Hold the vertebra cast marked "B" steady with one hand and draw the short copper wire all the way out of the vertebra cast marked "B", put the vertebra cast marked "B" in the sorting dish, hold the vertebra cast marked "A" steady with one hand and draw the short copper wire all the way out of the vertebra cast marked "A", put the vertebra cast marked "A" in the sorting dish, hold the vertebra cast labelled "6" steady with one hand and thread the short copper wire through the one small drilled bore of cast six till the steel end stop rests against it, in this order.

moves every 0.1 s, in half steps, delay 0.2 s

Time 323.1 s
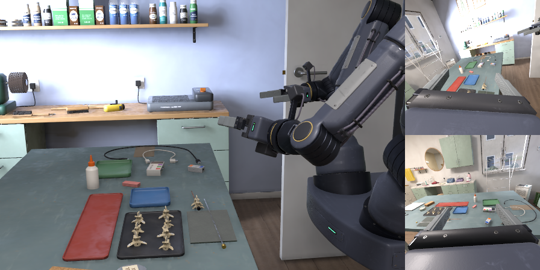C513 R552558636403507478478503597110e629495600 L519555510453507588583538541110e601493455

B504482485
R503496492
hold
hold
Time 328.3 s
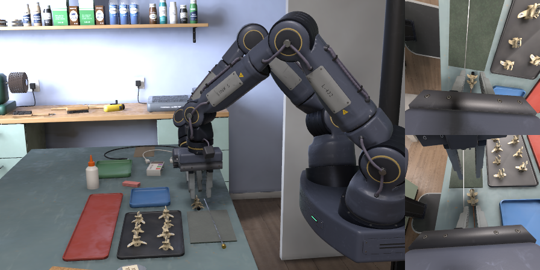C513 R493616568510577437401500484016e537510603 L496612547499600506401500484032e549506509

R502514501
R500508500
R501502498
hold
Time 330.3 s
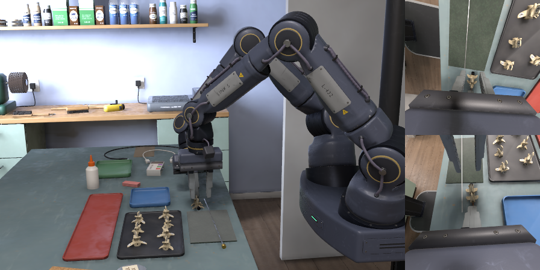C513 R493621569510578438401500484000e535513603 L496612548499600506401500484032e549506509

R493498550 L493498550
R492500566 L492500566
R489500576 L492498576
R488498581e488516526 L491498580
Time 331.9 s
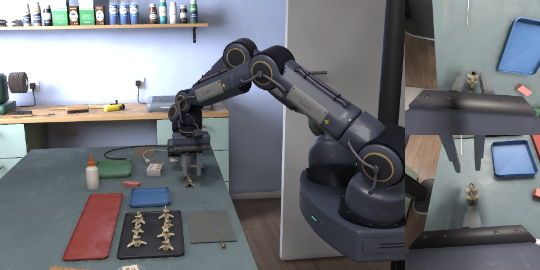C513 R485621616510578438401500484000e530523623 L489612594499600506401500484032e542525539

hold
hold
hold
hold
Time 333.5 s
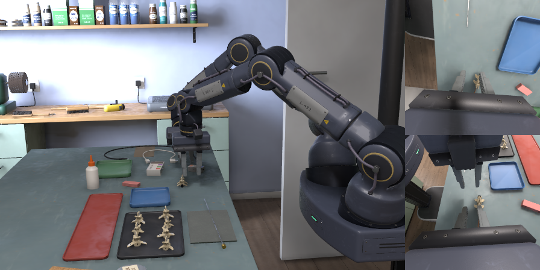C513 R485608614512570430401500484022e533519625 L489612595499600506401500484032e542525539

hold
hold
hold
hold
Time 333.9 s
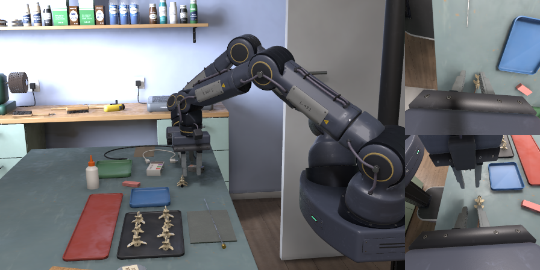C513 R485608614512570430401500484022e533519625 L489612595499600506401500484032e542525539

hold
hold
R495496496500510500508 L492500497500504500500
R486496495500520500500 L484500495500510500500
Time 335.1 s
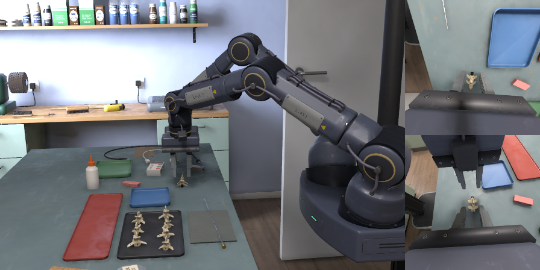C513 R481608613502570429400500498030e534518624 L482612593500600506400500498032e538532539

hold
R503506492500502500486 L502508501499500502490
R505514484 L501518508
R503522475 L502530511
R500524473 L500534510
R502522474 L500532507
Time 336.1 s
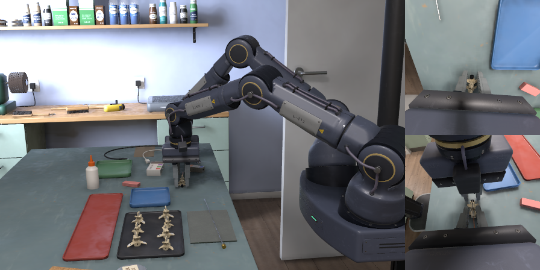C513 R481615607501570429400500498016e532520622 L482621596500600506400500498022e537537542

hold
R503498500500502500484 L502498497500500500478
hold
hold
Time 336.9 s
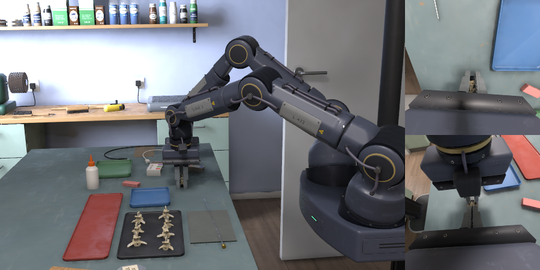C513 R482616606501570429400501499001e531520622 L481623597500600505400500498008e536538543

hold
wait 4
L501496488
L503496475
L503496455
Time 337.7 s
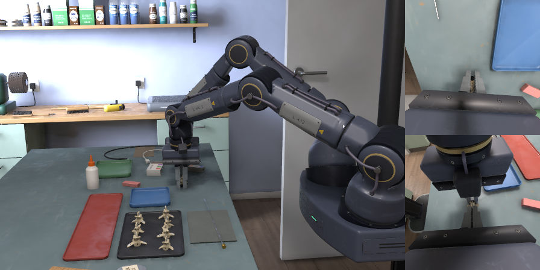C513 R482616606501570429400501499001e531520622 L481623596500600505400500498008e536538542

L504498441
L502498432
L504498434e500468463
L502498432e500472463
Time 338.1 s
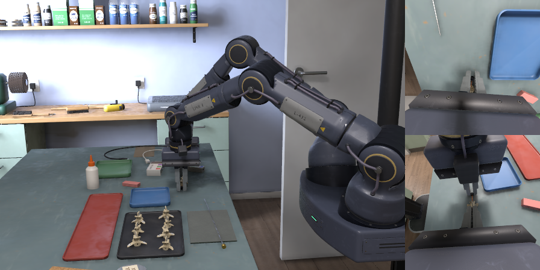C513 R482616606501570429400501499001e531520622 L482622587500600506400500498008e536531535

L504498434e500474460
L503500435e500478460
L505498442e500480466
L503498455e500488473
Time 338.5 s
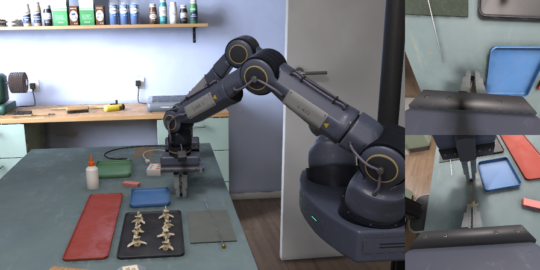C513 R482616606501570428400501499001e531520622 L482622575500600506400500498008e536526528

L503498472e499494484
Le498500493
hold
hold
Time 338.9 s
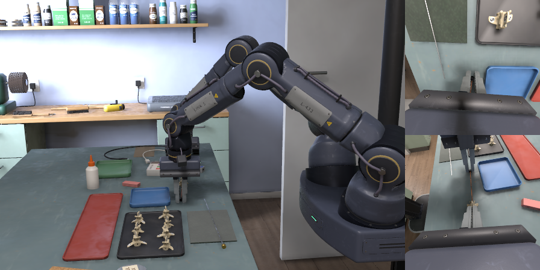C513 R482616606501570429400501499001e531520622 L482622565500600506400500498008e536522522

R503486500 L502498497500500500516
R502472501502502501500
R498456503502512501500
R495448504499526502500
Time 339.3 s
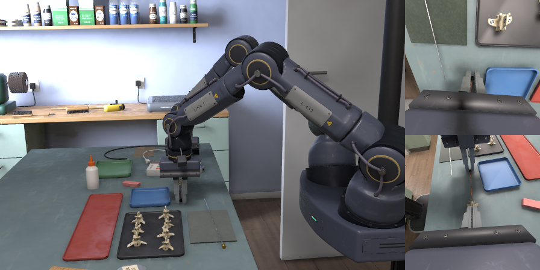C513 R482615606501570428400501499001e532520622 L482622565500600505400500498008e536522522

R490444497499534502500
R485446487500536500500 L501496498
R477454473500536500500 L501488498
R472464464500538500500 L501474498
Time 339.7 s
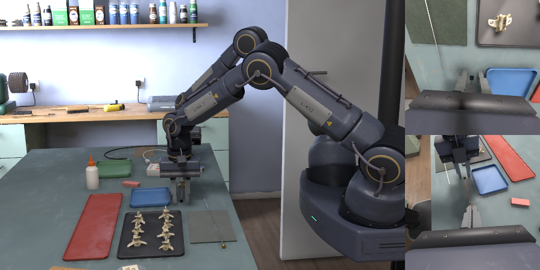C513 R480605607489570429401500515001e539512622 L482622565500600505400500498024e536522522

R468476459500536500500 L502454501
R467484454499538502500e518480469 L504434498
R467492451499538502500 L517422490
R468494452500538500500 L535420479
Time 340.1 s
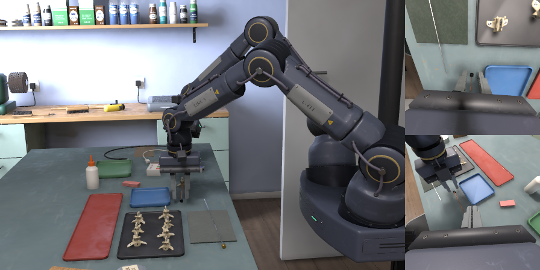C513 R474598600471570435409500541001e546505618 L482617565500600505400500498024e538520521

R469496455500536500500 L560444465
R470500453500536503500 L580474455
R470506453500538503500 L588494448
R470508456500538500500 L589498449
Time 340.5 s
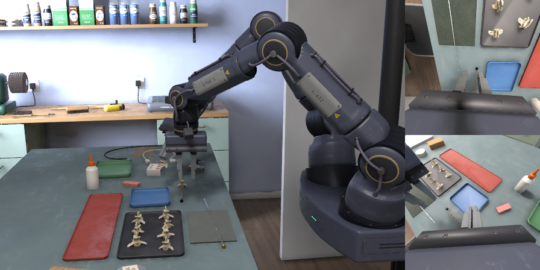C513 R467597591454569444423500564001e549501611 L489603561500600506400500498024e546510515

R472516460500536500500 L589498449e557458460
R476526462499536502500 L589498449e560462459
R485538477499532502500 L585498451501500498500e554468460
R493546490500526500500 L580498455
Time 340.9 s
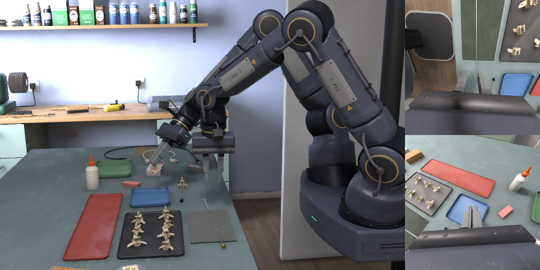C513 R460599581441569459443500582001e548501605 L507602550499600506400499498024e558499506

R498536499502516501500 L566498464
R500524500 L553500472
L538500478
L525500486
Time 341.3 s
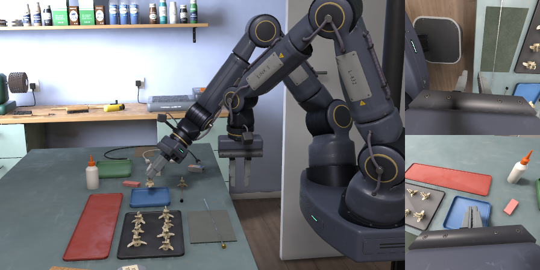C513 R458608578434569471460500592001e543505596 L525602540500600506400500498024e571493496

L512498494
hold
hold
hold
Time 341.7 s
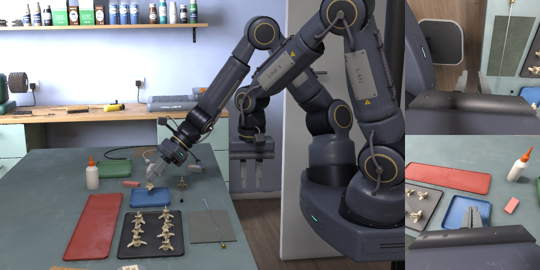C513 R457609578433569471460500592001e543505596 L529602538500600506400500498024e573492494

R502508501 L503500500
R502516501
R500520500
R501516498
R503514500
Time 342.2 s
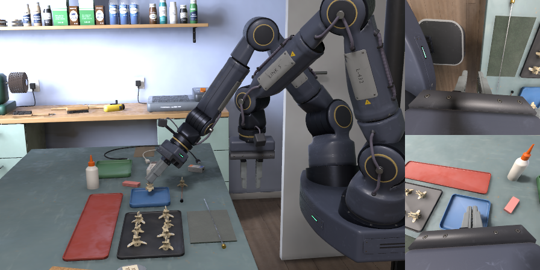C513 R457611579433569471460500592001e541506595 L529602538500600506400500498024e573492494

R503508500500500500515
R500502500
hold
hold
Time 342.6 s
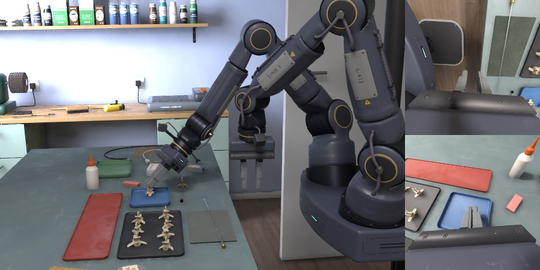C513 R457614579433569471460500592001e540508593 L529602538500600506400500498024e573492495

R503500500
hold
hold
hold
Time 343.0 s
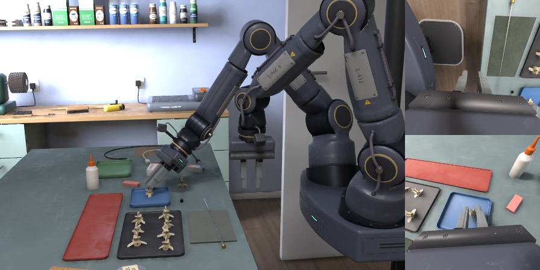C513 R457614579433569471460500592016e539509592 L529602538500600506400500498024e573492495

hold
hold
R502498501
hold
R502498501
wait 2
R503486500500498500500 L491498506500500500506
R503472500500494500500 L476498512
R504460501500484500500 L458498524
R508452503500472500514e521482570 L442500532
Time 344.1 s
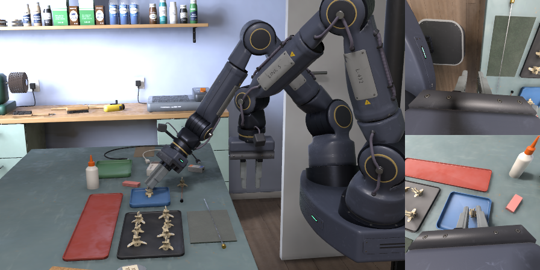C513 R457614579434569471459500591016e540508594 L528602538500600506400500498024e572492495

R515454516500464500500e521486553 L426500540
R523462527500460500500 L411498547
R531474535501458498500 L403498551
R533484539501460498500 L405500549
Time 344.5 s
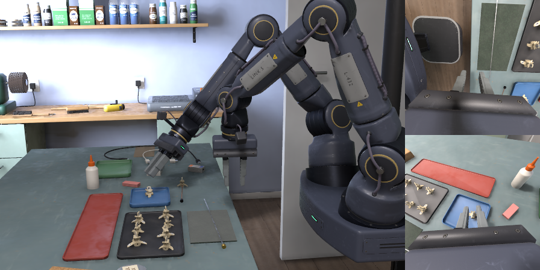C513 R459604581441569457441500581029e545504607 L514602546500600506400501498030e560498503

R537490544501460498500 L406500547
R537498544500460500500 L415500545
R537498544500458500500 L424508539
R535500543500460500500 L440518531
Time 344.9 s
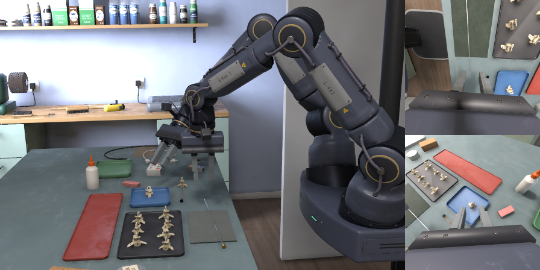C513 R465601588454569445423500564030e546504611 L496602555501600506400501498030e550505510

R537500544501460498500 L461530519
R537500544501460498500 L481536509
R537504544500460500500 L496532502
R536510542500460500500 L501520498
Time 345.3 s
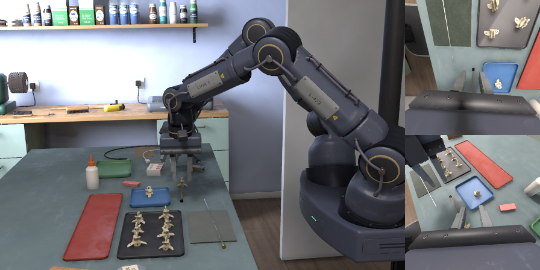C513 R472601598472570434408500539030e543507617 L483606562501600506400501498030e541515517

R534522532500460500500 L501510498
R527534517500464500500
R518536503500478500500
R508526493500492500500 L504498498
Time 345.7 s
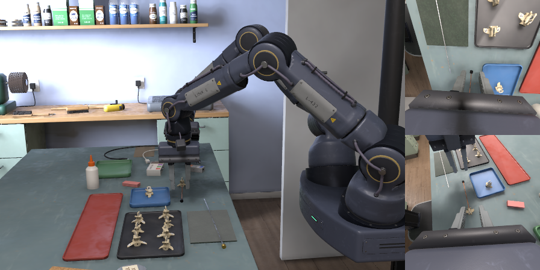C513 R480605607495570429400500507030e537514623 L482611563500600506400500498030e539517518

R503514492 L504498498
hold
hold
hold
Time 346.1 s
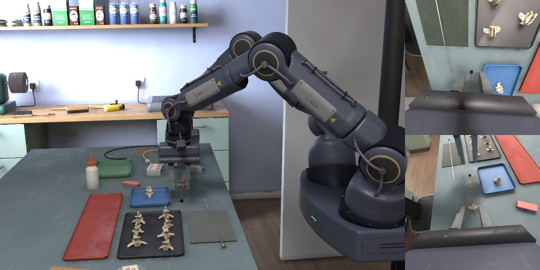C513 R482610607500570428400500500030e535517623 L482611563500600506400500498030e540517518

hold
hold
R501496496
hold
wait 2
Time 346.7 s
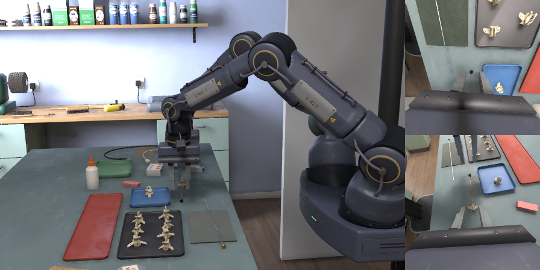C513 R481610607500570428400500500030e535517623 L482611563500600506400500498030e539517518

R502504491500498500486 L502510501500500500492
R503510482 L504522505
R501516476 L502534507
R503518472e487508483 L502538507
R503518475500498500500 L502536507
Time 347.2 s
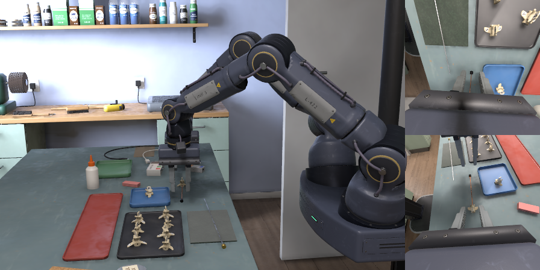C513 R481611604501570428400500499030e534517622 L482614563500600506400501498022e538519520

R503514480 L502526504
R502508487 L502518501
R502504491 L503510500
R502502494 L503504500
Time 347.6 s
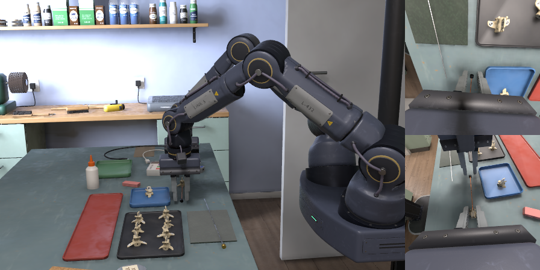C513 R481615600501570428400500498016e532519620 L482621565500600506400501498022e536522521

hold
hold
R503498500502500501484 L501498498500498500478
hold
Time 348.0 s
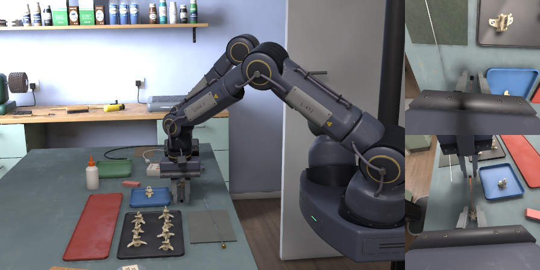C513 R482616599501570428400500498016e532519619 L482622565500600506400500498022e536522522

hold
R501498498
hold
hold
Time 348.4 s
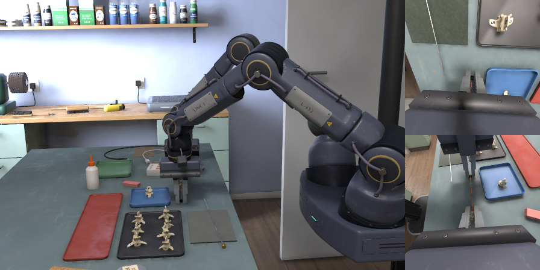C513 R482616599501570429400500498002e532518619 L482622565500600506400501497008e536522522

hold
hold
L502496487
L503496475
L502492460
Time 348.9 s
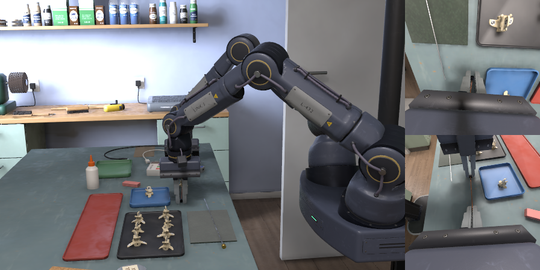C513 R482616599501570429400500498001e532518619 L482622565500600506400501497008e536522522

L503490452
L504492458
L503496472
L502498487
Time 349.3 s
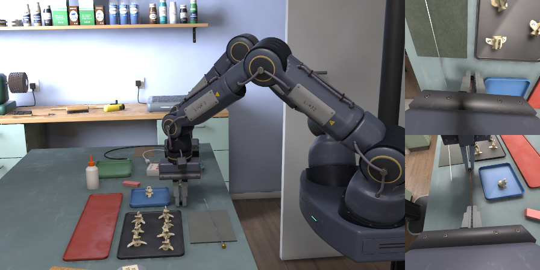C513 R482616599501570429400500498001e532518619 L483621556500600506400500497008e537519515

L502498494
hold
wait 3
R502486501 L503486500e506494505
R500472503500502500500 L503470500
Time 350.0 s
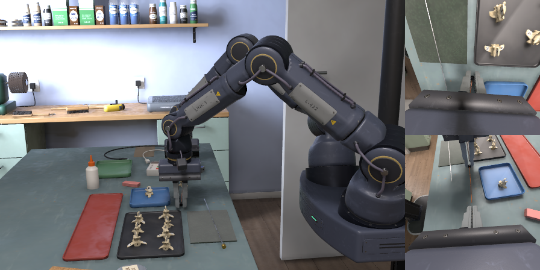C513 R482616599501570429400500498001e532518619 L483621554500600506400501497008e537519514

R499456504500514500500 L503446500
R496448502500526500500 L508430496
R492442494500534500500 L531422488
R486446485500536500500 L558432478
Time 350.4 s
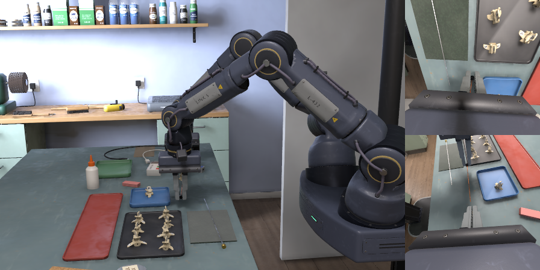C513 R481609600496570429400500505001e535515620 L483613554500600506400500497008e539516514

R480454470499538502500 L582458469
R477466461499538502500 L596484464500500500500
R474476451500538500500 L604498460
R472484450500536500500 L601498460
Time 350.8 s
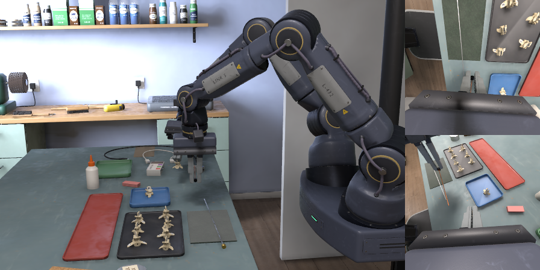C513 R477599596477570432405500531001e544506618 L496602550500600506400500497008e550505508

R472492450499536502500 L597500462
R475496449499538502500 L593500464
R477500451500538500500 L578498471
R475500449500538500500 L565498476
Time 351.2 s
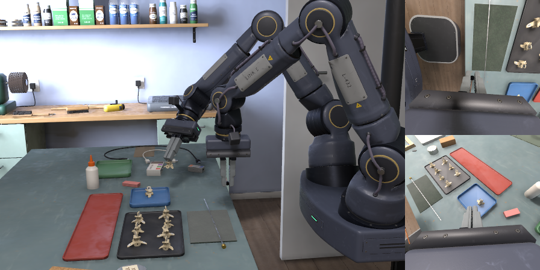C513 R470597585458569441419500558001e550501612 L519602541499600506400500497008e566495497

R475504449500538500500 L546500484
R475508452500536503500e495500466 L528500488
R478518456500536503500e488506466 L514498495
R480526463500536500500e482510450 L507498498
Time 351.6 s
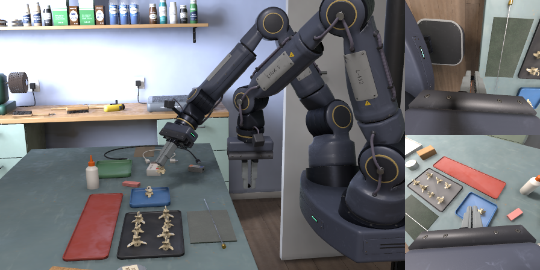C513 R465598574444569455437500578001e551500606 L529602537500600506400500497008e573492493

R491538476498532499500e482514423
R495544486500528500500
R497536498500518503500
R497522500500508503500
